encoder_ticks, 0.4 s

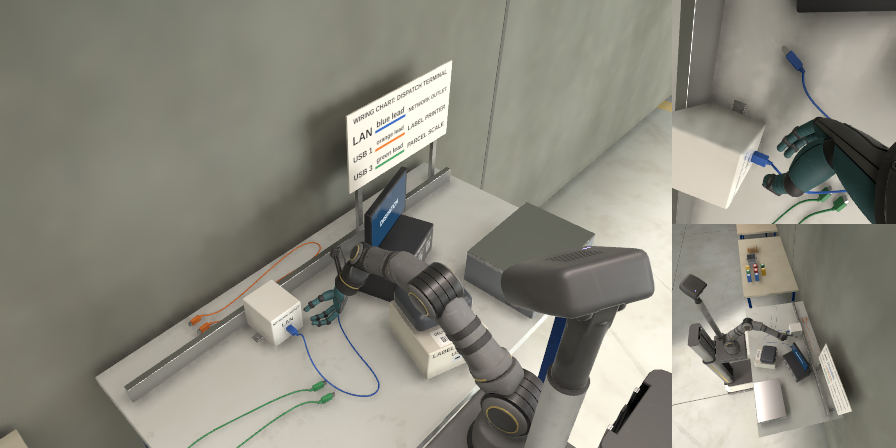R joints -7 42 -23 85 59 60 76, 600 48 86, 44 84 -31, -16 -27 -95, 34, tips 12 16 104, 17 63 106, 3 64 106. Torso joints 553. Base. Camera -195 674 1219, 57 -52 -64, -70 -71 -4
1968,2523,1790,3013,2716,2727,2911,34,12,16,104,17,63,106,3,64,106,553,0,0,2048

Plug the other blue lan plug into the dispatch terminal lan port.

1790,2452,1626,2983,2382,2786,3145,34,12,16,104,17,63,106,3,63,106,553,0,0,2048
